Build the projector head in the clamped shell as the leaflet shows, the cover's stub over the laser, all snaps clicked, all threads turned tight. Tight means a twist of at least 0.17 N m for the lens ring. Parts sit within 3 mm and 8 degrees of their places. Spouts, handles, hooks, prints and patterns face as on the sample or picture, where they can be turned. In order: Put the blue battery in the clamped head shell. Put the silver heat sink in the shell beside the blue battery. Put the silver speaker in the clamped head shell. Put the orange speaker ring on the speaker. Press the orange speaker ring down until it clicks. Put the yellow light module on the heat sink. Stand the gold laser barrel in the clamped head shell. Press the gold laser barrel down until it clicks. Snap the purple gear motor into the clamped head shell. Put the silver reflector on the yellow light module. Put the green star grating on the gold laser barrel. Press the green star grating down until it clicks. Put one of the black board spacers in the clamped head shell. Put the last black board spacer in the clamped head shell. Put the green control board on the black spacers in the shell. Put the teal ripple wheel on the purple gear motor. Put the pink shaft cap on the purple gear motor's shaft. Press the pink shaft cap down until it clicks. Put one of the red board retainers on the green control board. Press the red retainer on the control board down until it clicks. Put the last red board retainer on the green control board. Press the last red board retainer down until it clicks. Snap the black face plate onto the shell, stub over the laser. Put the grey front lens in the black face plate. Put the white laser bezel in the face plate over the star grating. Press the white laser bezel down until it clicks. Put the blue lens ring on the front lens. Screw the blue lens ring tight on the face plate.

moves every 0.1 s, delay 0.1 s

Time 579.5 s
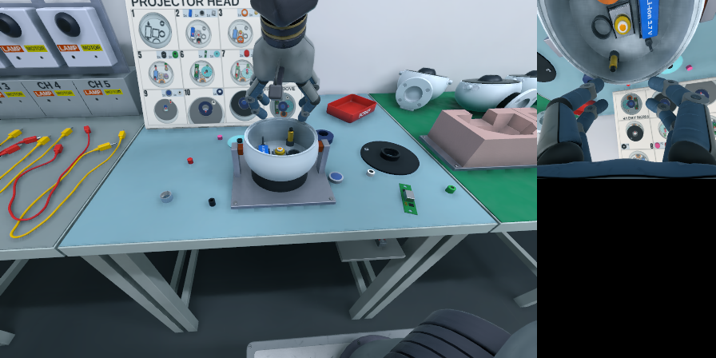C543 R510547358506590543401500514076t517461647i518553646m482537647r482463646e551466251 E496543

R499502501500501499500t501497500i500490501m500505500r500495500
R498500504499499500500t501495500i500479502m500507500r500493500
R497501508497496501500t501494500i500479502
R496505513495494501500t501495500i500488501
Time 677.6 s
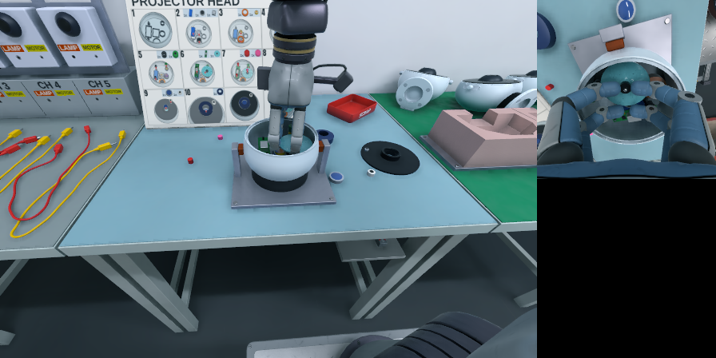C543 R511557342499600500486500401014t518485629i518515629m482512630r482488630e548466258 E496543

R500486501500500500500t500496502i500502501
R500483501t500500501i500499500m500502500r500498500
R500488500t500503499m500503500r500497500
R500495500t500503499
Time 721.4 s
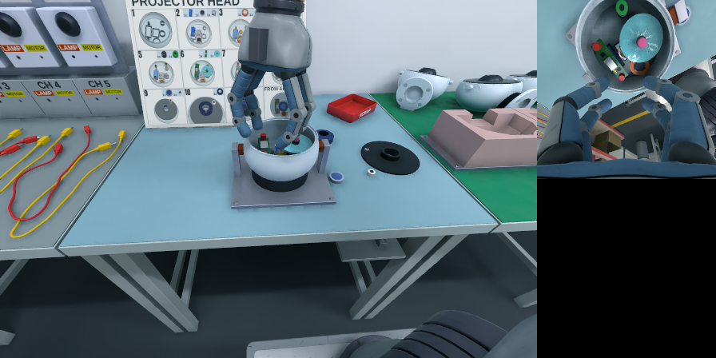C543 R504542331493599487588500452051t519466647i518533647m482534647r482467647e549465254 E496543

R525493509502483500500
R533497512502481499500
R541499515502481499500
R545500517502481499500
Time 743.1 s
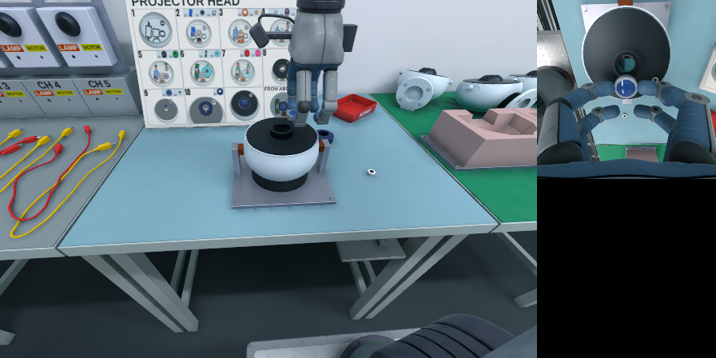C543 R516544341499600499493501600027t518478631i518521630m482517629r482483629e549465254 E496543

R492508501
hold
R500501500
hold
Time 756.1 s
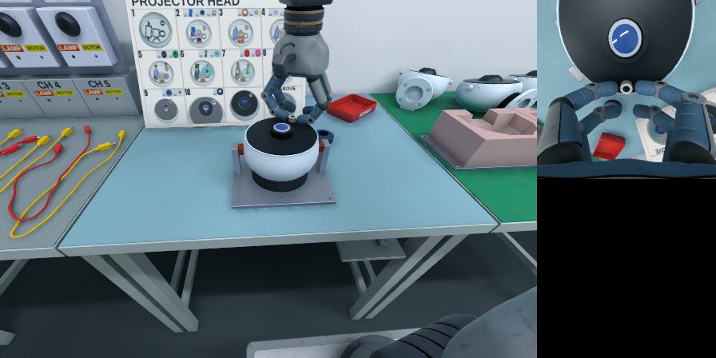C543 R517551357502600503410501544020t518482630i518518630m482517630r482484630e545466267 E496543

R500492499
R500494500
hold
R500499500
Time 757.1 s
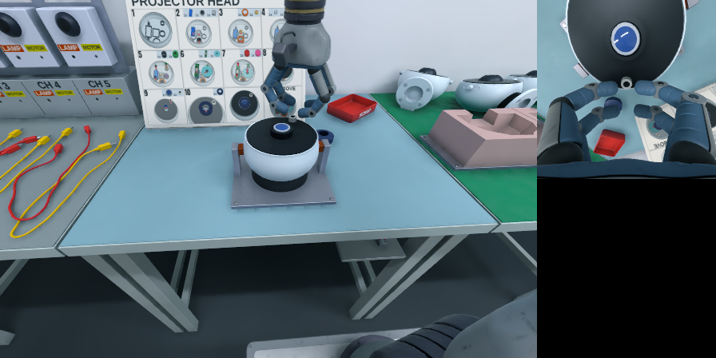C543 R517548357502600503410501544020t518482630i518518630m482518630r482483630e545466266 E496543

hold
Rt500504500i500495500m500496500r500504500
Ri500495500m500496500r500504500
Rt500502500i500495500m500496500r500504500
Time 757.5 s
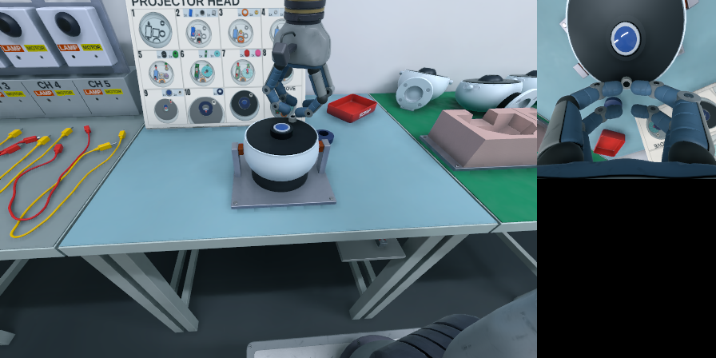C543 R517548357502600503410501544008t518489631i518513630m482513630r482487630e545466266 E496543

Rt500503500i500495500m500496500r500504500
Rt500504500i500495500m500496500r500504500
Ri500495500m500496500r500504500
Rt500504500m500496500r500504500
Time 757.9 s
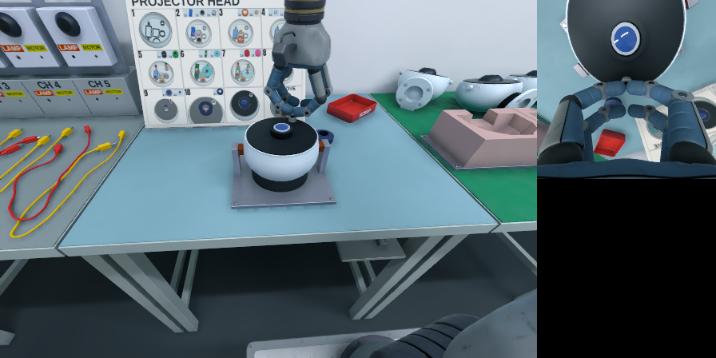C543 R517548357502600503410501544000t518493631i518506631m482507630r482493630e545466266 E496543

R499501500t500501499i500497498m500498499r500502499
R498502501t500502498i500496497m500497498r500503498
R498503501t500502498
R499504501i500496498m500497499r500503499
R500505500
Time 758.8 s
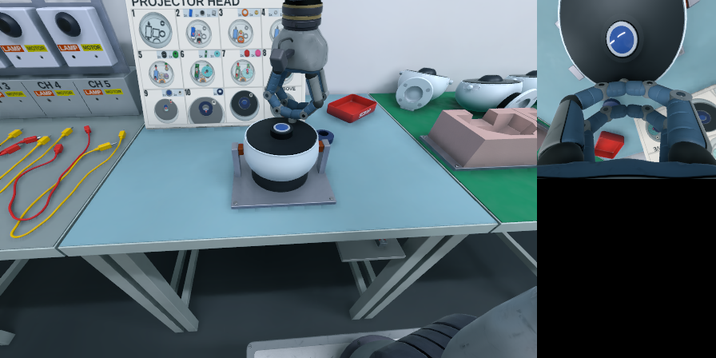C543 R516550357502600503410501544000t518494629i518505629m482506630r482494630e545466267 E496543

R501513500t500518487i500472478
R501514500
R501516500t500517489i500473481r500525479
R500518500
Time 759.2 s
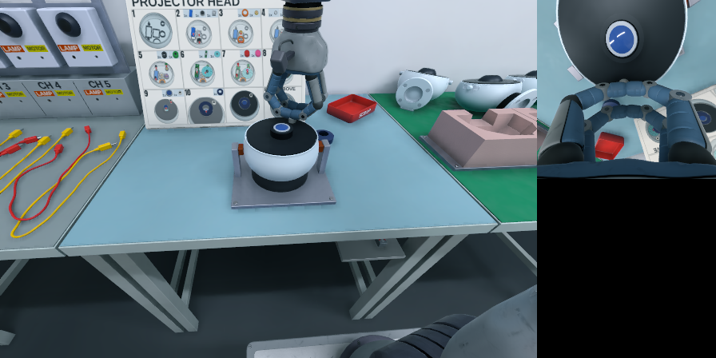C543 R516550357501600502410500544000t518495627i518505627m482505629r482495629e545466268 E496543

R500521500i500473481
R500500500
hold
R501502500502500500500i500473479
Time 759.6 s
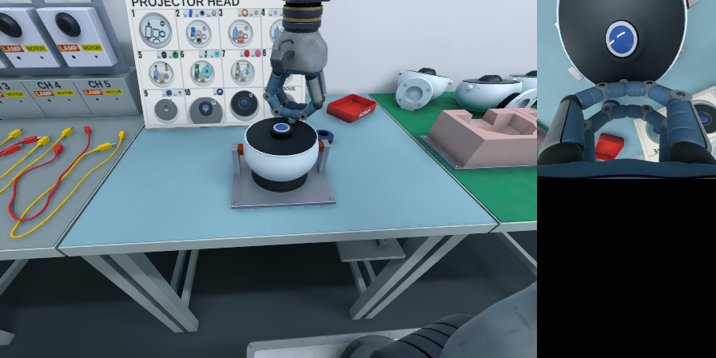C543 R516550357501600501410501544000t518495628i518505628m482505629r482495629e545467268 E496543

R501503500501500500500t500517487i500473478m500474478
R500503500
hold
R501500500
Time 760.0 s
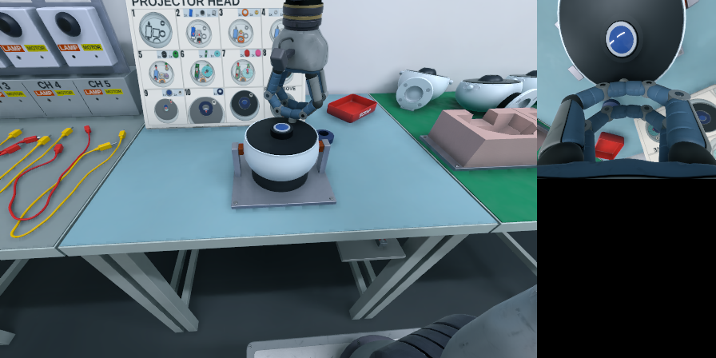C543 R516550357501600502410500544000t518495629i518505629m482505629r482495629e545466267 E496543

R501494500
R501486500
R500480500
R500483500
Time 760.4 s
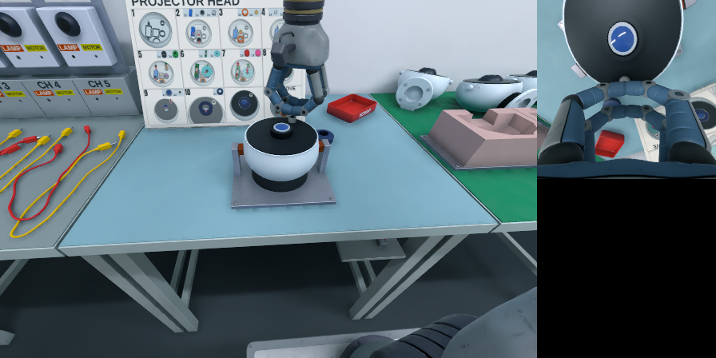C543 R516546357502600503410500544000t518495629i518504629m482505629r482495629e545466266 E496543

R500491500
Rt501518486
hold
hold
Rt500511492i500480485m500481486r500519486
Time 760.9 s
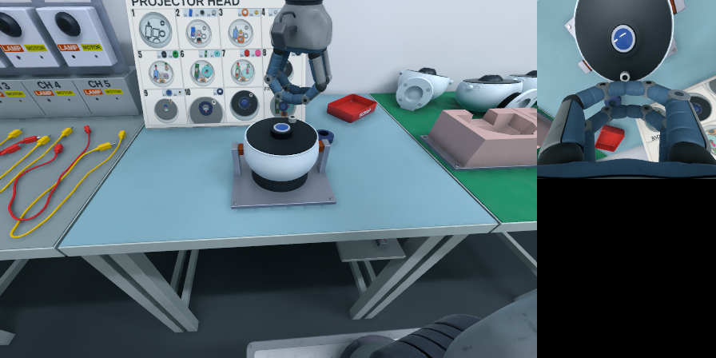C543 R516542357502600503410500544000t519495629i518505629m482505629r482495629e545466266 E496543

Rt500499506i500493503m500493503r500507503
Rt500468520i500529521m500529521r500471521
Rt500437518i500557521m500560519r500444521
Rt499441510i500561512m500561511r500438512
Rt499462498i500544498m500542498r500454498
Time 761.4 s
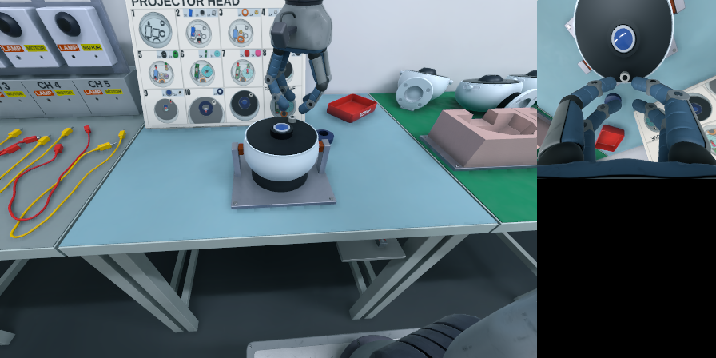C543 R516542357502600503410500544045t519466649i518527650m482528649r482473649e545466266 E496543

Rt499484496i500525494m500522495r500476494
Ri500513496
Ri500506498
R501502501t500504499i500498499m500497499r500502499
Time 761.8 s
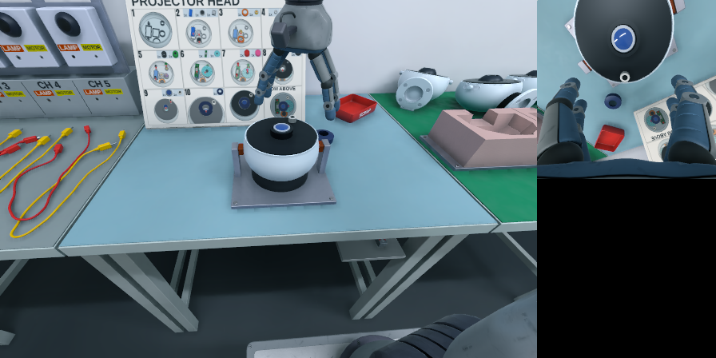C543 R516542357502600503410500544126t518426647i518573648m482573647r482427647e545466266 E496543

R504505504t500509500i500493500m500492500r500507500
R510510509500499500500t500512500i500490500m500489500r500510500
R517516514499498500500t500511500i500490500m500489500r500511500
R524521519499497500500t500508499i500490499m500489499r500511499
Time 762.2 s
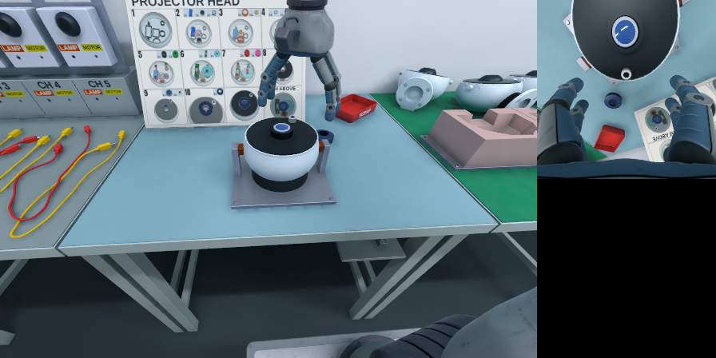C543 R519546360501600502410500543114t518436647i518566647m482565647r482434647e545467269 E496543

R528526523499496500500t500506499i500490499m500489499r500511499
R529527525499496500500t500505500i500490500m500490500r500510500
R529527525499497500500t500505500i500490500m500490500r500510500
R525523520499497500500t500507500i500489500m500494500r500506500
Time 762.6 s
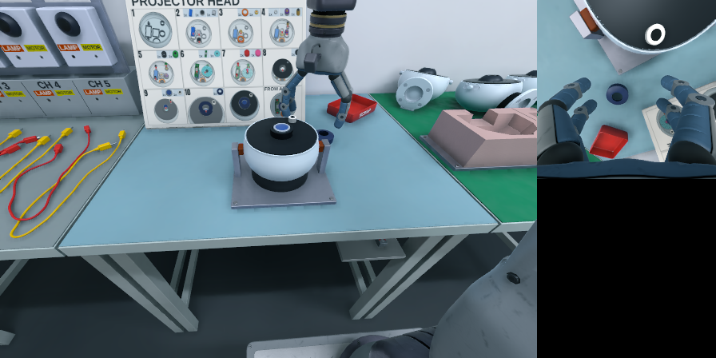C543 R529555368501600500408501538095t518443646i518555647m482553646r482446646e545468277 E496543

R518518515t500508500i500496500m500495500r500505500
R511511510500499500500t500508500i500496500m500496500r500505500
R505504505t500498500i500497500m500496500
R501501501t500501501i500489500m500490500r500510500
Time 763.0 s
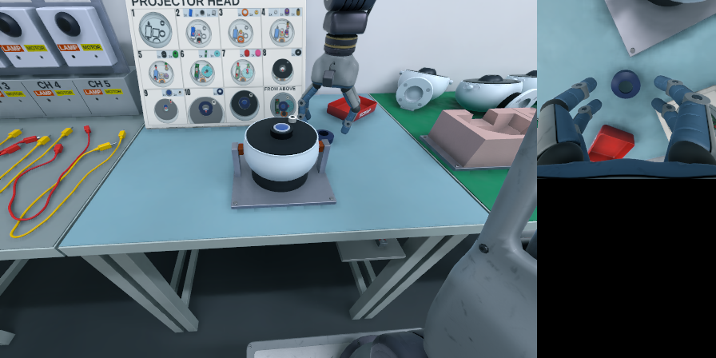C543 R538563375500600499407501536079t518452646i518547647m482546646r482453647e546470286 E496543

Rt500499500i500498500m500499500r500501500
Rt500505500
Rt500504500
hold
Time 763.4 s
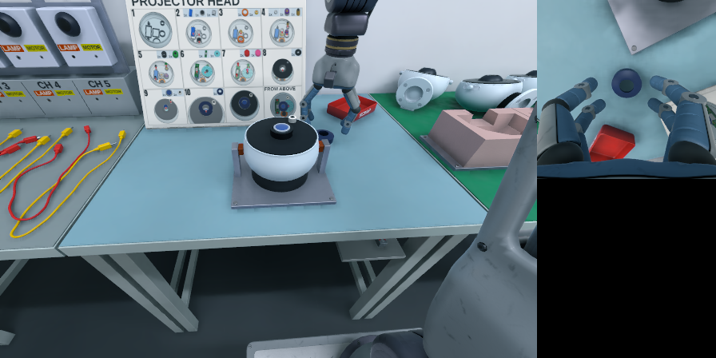C543 R538564376501600499407501536073t518453647i518542647m482542647r482458647e547470286 E496543

hold
hold
Ri500501500
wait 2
R500503500t500503500i500496500m500496500r500504500
R500508501t500507500i500493500m500493500r500507500
R500513501t500510500i500490500m500490500r500510500
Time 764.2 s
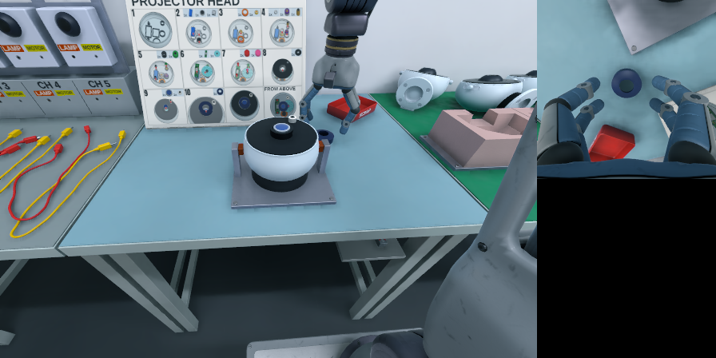C543 R538565376501600499407501536069t518457647i518542647m482542646r482458646e546471286 E496543

R500515500t500505500i500495500m500495500r500505500
R500515500t500505500i500495500m500495500r500505500
R500513500501499500500t500504499i500494499m500494499r500506499
R500509500t500512498i500484497m500484497r500516497
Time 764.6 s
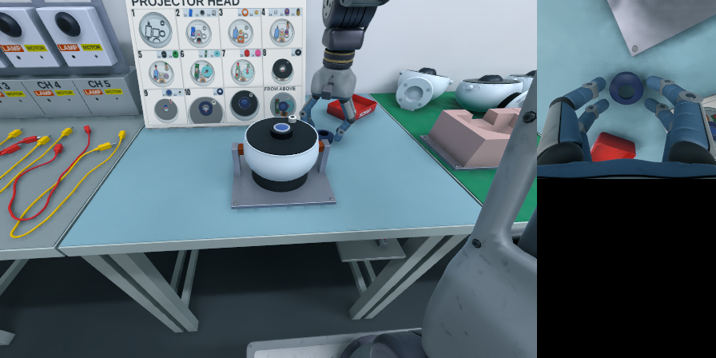C543 R538570376501600499407501536055t518464647i518535647m482535647r482464647e546471288 E496543

R500504500500500500500t500501500i500499500m500499500r500501500
Rm500504501
Ri500506501m500506501r500495501
Rt500498500
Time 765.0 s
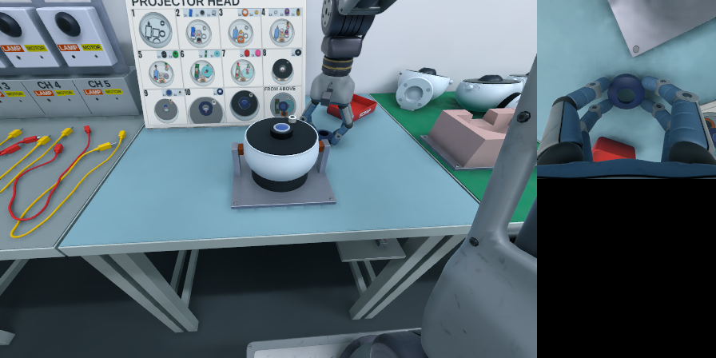C543 R538573376501600500406501535047t518468647i518531646m482531646r482469646e546471289 E496543

Ri500501500m500501500
Rt500502500i500498500m500498500r500502500
Rt500505500i500495500m500495500r500505500
Rt500505500i500495500
Rt500505500i500495500m500495500r500505500
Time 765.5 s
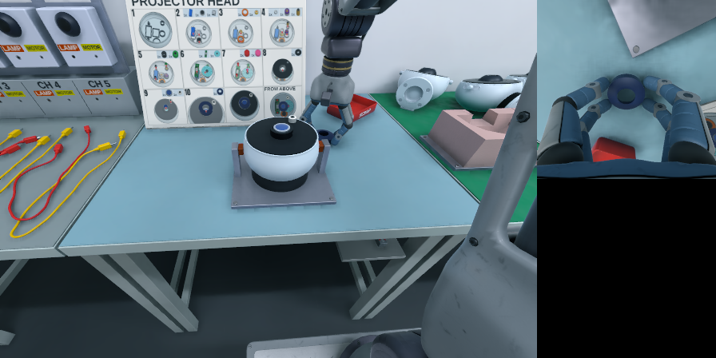C543 R538573376501600500406501535043t518471647i518530647m482530646r482470646e546471289 E496543

Rt500502500i500498500m500498500r500501500
Rt500505499i500493499m500494499r500506499
Rt500508497i500488496m500488497r500511497
Rt500510497i500486496m500487496r500513496
Rr500512497
R500499500t500508498i500488497m500488497
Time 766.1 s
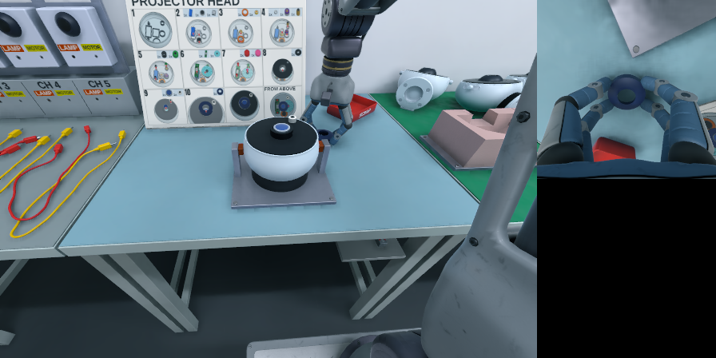C543 R538573376501600500406501535039t518473646i518528646m482528646r482473646e546471289 E496543

R500494500
R500488500
R498482498
R497480496500498500500
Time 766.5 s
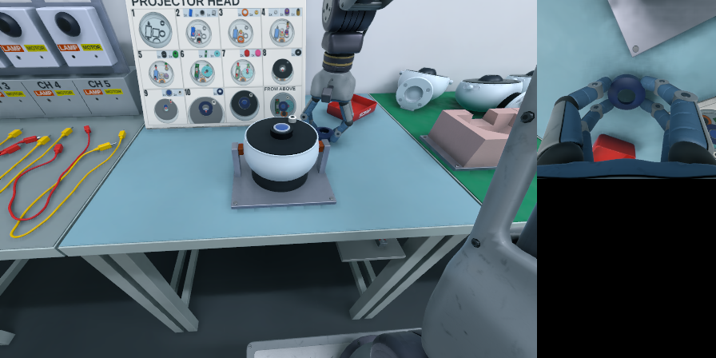C543 R538569376501600500406501535039t519473646i518528646m482528646r482473646e546471287 E496543

R496481495500491500500
R496483495500482500500
R494478493500473500500
R491470490500466500500
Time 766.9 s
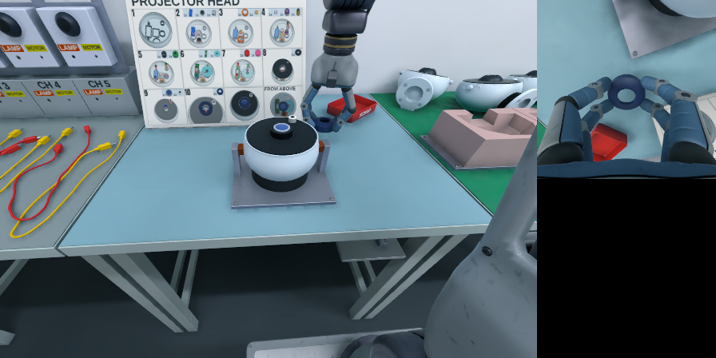C543 R537562374501600500402501522039t519473646i518528646m482528646r482473646e546470283 E496543

R488465486500461500500
R486464483499459500500
R483468480499457500500
R481474478500457500500
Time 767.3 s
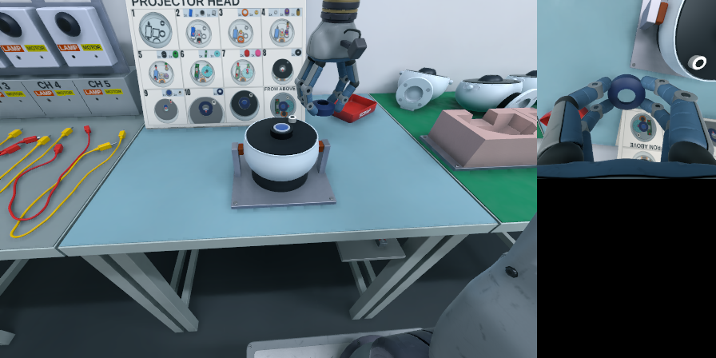C543 R531546367500600500409500459038t519473646i518527646m482527646r482473646e546467273 E496543

R478481474500457500500
R475488471499457500500
R474495470499457500500
R474499470500458500500
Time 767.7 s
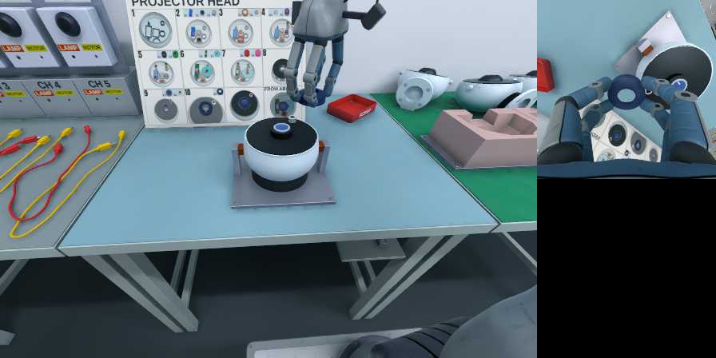C543 R522539357501600500446500416038t519473646i518527646m482527646r482473646e546466265 E496543

R479501475500462500500
R485502482499467500500
R488503487499477500500
R490505488500487501500
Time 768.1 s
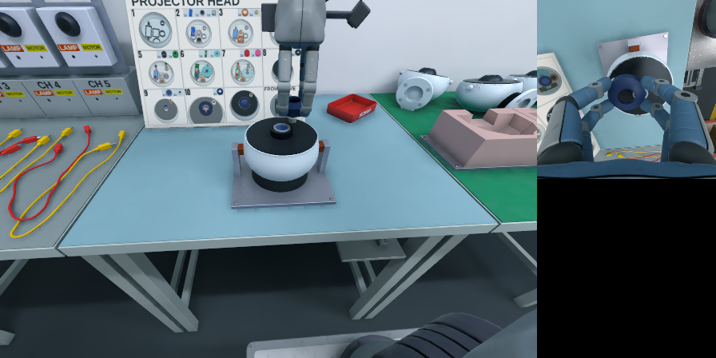C543 R513539346501600500500500400038t519473646i518527646m482527646r482473646e548466258 E496543

R491509489500494501500
R492511490
R495509494
hold
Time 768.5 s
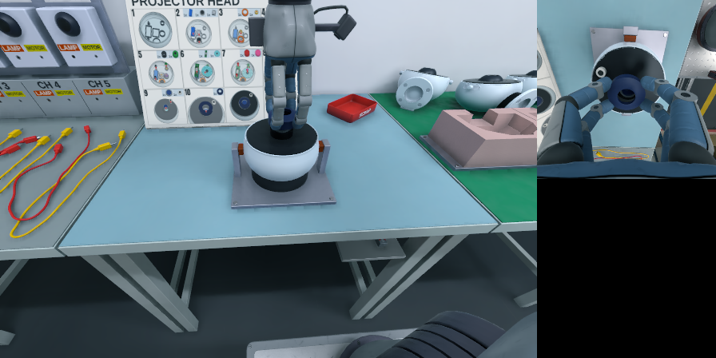C543 R509542341500600500513500401038t519473646i518527646m482527646r482473646e549466255 E496543

R500501500
hold
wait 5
R500501500
R499503501
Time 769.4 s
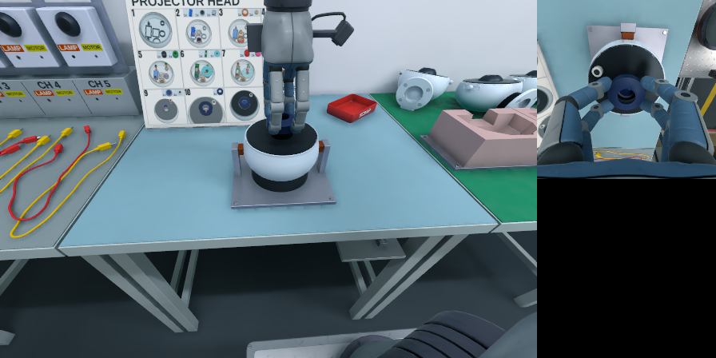C543 R508543341500600500513500401038t519473646i518527646m482527646r482473646e549466256 E496543

R499504501
R500505500
R500505500
R500505500
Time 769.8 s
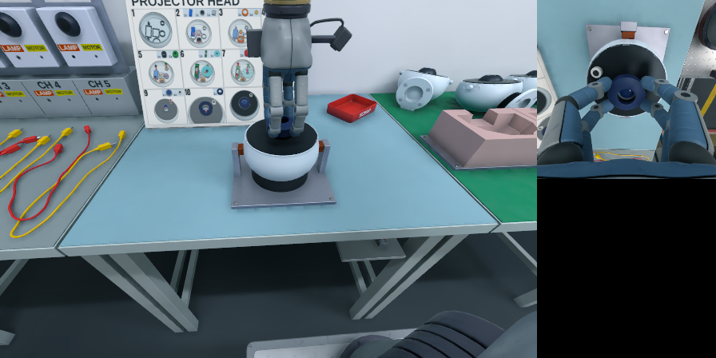C543 R508545341500600500513499401038t519473646i518527646m482527646r482473646e548466256 E496543

R500504500
hold
R500500500
hold
Ri501488497m501490498r501511497
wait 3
R499500500500512500500
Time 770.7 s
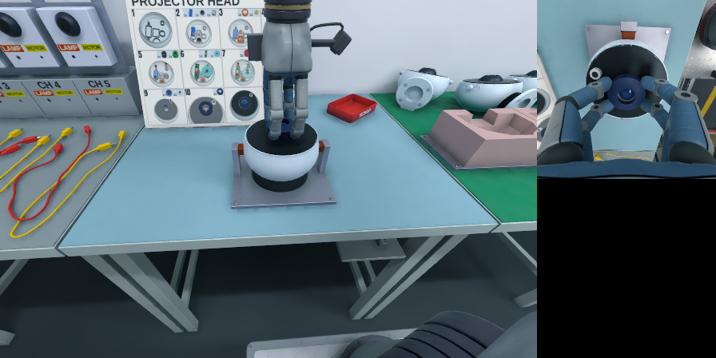C543 R508546341500600500513500401038t519473646i518527646m482527646r482473646e548466256 E496543

R499500500500526500500
R499500500500541500500i501488497m501489497r501511497
R499500500500552500500i501488497m501489497r501511497
R499500500500557500500i501489497m501490497r501511497
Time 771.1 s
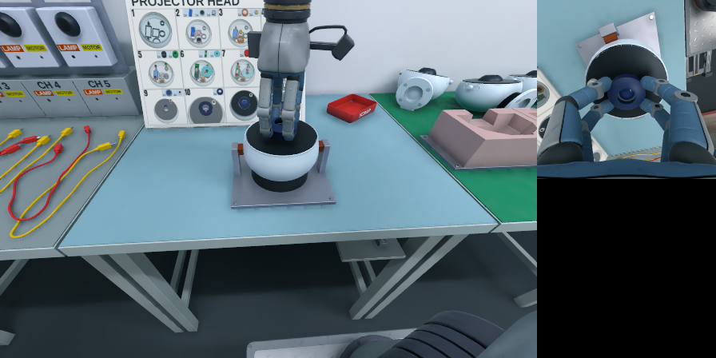C543 R508546341500600500467500405038t519473646i518527646m482527646r482473646e548466256 E496543

R499500500500558500500i501489497m501490498r501511497
R499500500500559500500t499508498i501489497m501490498r501511497
R500500500500559500500i501489497m501490498r501512497
R500500500500558500500i501489498m501490498r501512497
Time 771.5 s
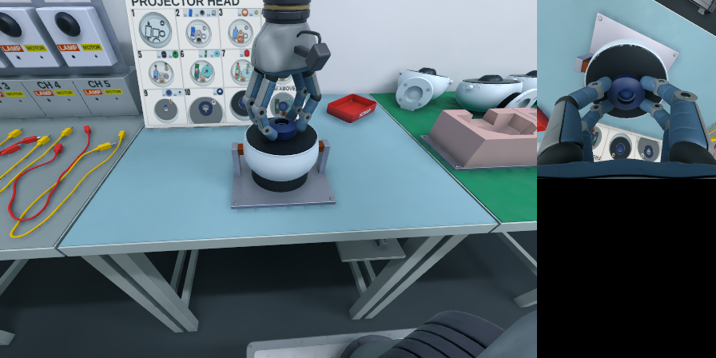C543 R508546341501600500403501474038t519473646i518527646m482527646r482473646e548466256 E496543

R499500500500558500500i501489498m501490498r501512497
R499500500500558500500i501489498m501490498r501512497
R499500500500558500500i501489497m501490498r501512497
R499500500500558501500i501489497m501490498r501512497
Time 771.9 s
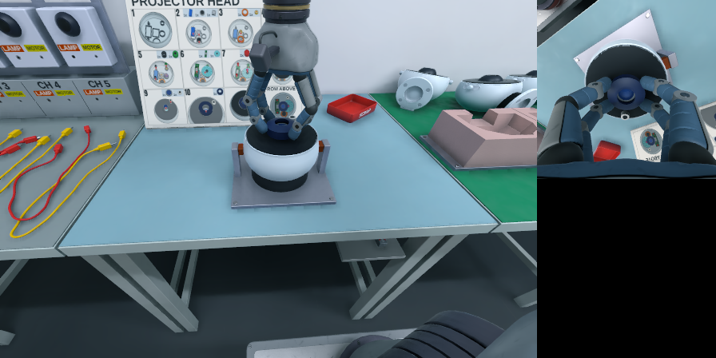C543 R508546341501600500412501548038t518473646i518527646m482527646r482473646e548466256 E496543

R499500500500558501500i501489497m501490498r501512497
R500500500500558500500i501490497m501490497r501512497
R499500500500558500500i501490497m501490497r501512497
R499500500500558500500i501489497m501490497r501512497
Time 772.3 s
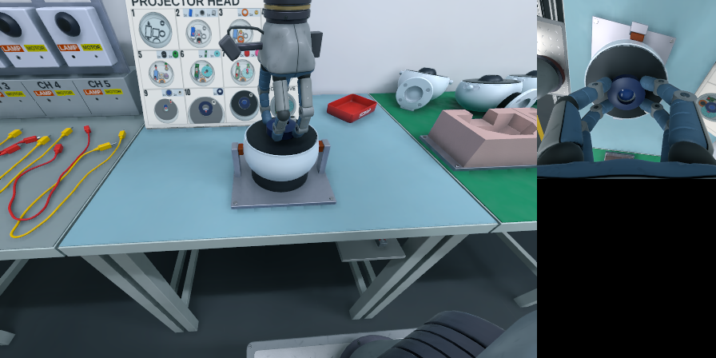C543 R508546341501600499491501600038t518473646i518527646m482527646r482473646e548466256 E496543

R499500500500558500500i501489497m501490497r501512497
R499500500500558500500i501489497m501490498r501512497
R499500500500558500500i501489497m501489498r501512497
R499500500501558500500i501489497m501489497r501511497
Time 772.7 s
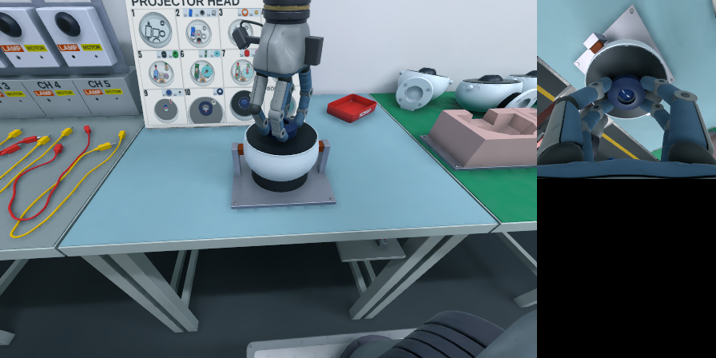C543 R508546341501600499562500578038t518473646i518527646m482527646r482473646e548466257 E496543

R499500500501558500500i501488497m501489497r501511497
R499500500500558500500i501488497m501489497r501511497
R500500500500558501500i501488497m501488497r501511497
R500500500500558500500i501488497m501488497r501510497
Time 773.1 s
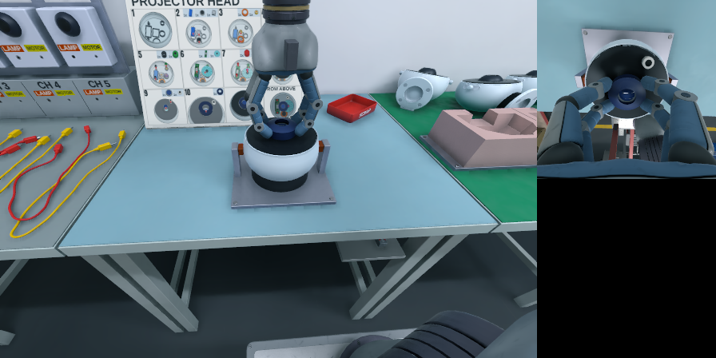C543 R508546341501600499600499503038t518474646i518528646m482528646r482474646e548466256 E496543

R499500500500556500500i501488497m501488497r501510497
R499500500500546500500i501488497m501489497r501510497
R500500500500533500500i501488497m501488497r501510497
R500500500500517500500i501488497m501488497r501510497
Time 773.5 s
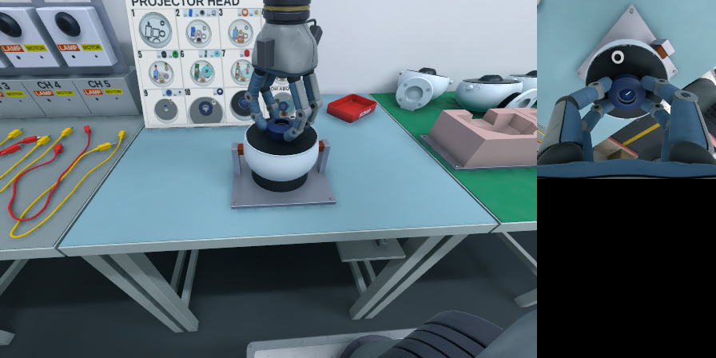C543 R508546341501600499575499434038t518473646i518528646m482527646r482474646e548466257 E496543

R499500500500506500500i501488497m501489497r501510497
Ri501488497m501489497r501510497
Ri501488497m501489497r501510498
Rt500506498i501491498m501491498r501508498
Rt500502500i500497500m500497500r500503500
Rt500499500i500501500m500501500r500499500
hold
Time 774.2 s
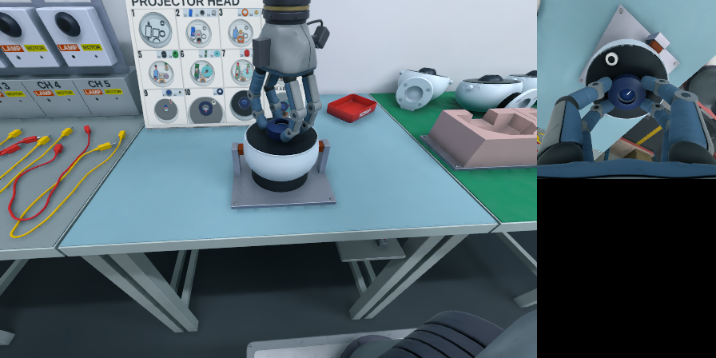C543 R508546341501600499568499427039t519473646i518528647m482528646r482473646e548466257 E496543

R500501500500497500500t500499500m500501500r500499500
R500501500500487500500t500499500i500501500r500499500
R500500500500474500500t500496500i500503500m500503500r500497500
R500500500500460500500t499495500i500504500m500504500r500496500
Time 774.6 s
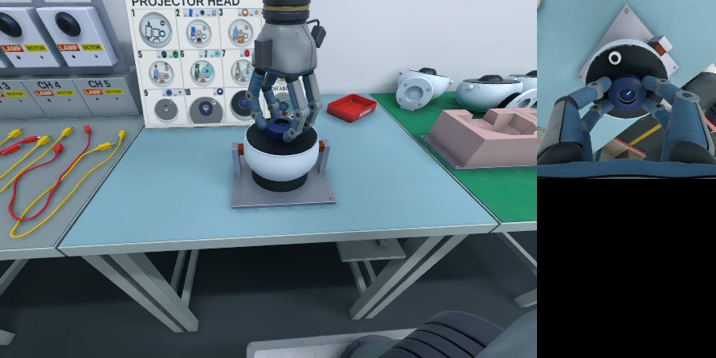C543 R508546341501600499577499436042t519472646i518530646m482530646r482472646e548466257 E496543

R500500500500448500500
R500500500500443501500t500499500i500501500r500499500
R500500500500442501500m500501500r500499500
R500500500500442500500t501500500
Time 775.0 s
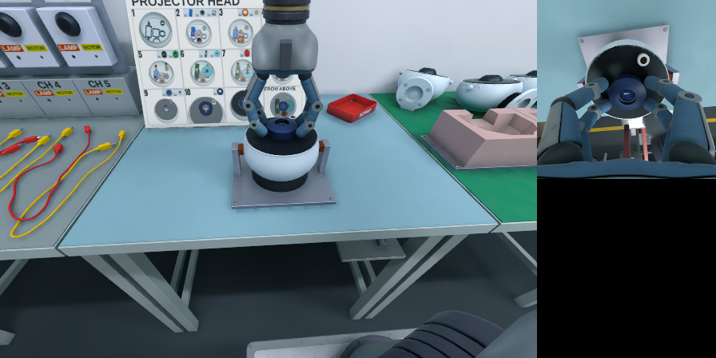C543 R508546341500600499600500508049t518468646i518533646m482533646r482469646e548466257 E496543

R500500500500443500500t500499500
R500500500500443500500r500499500
R500500500500442500500
R500500500500442500500r500499500
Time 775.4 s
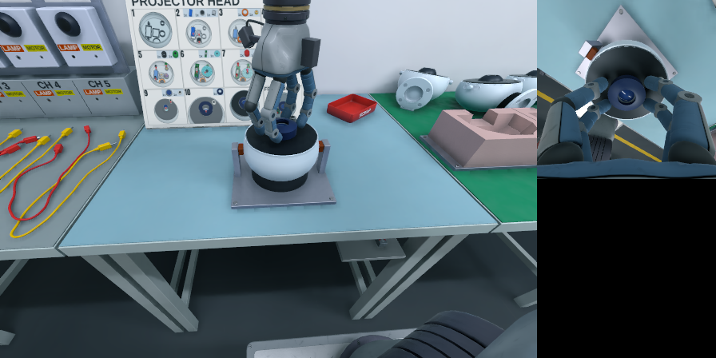C543 R508546341501600499558500581050t518467646i518533646m482533646r482468646e548466257 E496543

R500500500500442500500r500499500
R500500500500442500500r500499500
R500500500500442500500r500500501
R500500500500442500500
